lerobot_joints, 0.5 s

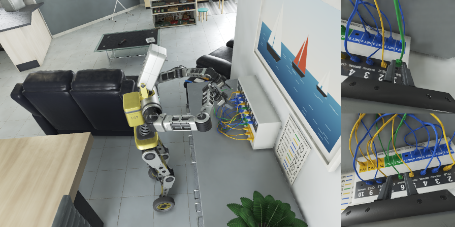R joints 103 32 -95 102 55 -83 83, 570 -124 1139, 71 -14 -69, 17 98 -1, 30. L joints 80 25 -67 83 47 -74 44, 647 90 1117, 69 -13 -71, 18 98 0, 15. Torso joints 472. Base. Camera 59 -1157 2114, 7 74 -67, 98 -19 -10
{"right_j1.pos": 103.0, "right_j2.pos": 31.5, "right_j3.pos": -95.0, "right_j4.pos": 102.4, "right_j5.pos": 55.4, "right_j6.pos": -83.3, "right_j7.pos": 83.1, "right_grip.pos": 27, "left_j1.pos": 79.8, "left_j2.pos": 24.6, "left_j3.pos": -66.9, "left_j4.pos": 82.6, "left_j5.pos": 47.4, "left_j6.pos": -74.1, "left_j7.pos": 43.9, "left_grip.pos": 13, "t1.pos": 471.8, "forward.pos": 0.0, "left.pos": 0.0, "turn_left.pos": 0.0}

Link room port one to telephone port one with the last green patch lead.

{"right_j1.pos": 109.7, "right_j2.pos": 33.2, "right_j3.pos": -91.2, "right_j4.pos": 111.6, "right_j5.pos": 58.6, "right_j6.pos": -90.6, "right_j7.pos": 87.3, "right_grip.pos": 27, "left_j1.pos": 79.6, "left_j2.pos": 24.0, "left_j3.pos": -67.1, "left_j4.pos": 81.1, "left_j5.pos": 47.0, "left_j6.pos": -73.0, "left_j7.pos": 43.5, "left_grip.pos": 0, "t1.pos": 472.0, "forward.pos": 0.1, "left.pos": 0.0, "turn_left.pos": 0.0}
